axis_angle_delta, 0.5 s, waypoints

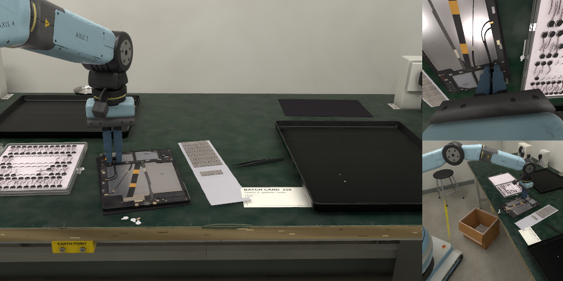R 620 -791 21, 0 0 -100, 60 80 0, 9. Camera -152 -255 436, 62 -68 -38, -73 -68 2

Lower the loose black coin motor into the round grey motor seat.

position: -0.1 0.0 0.0; gripper: 2.4
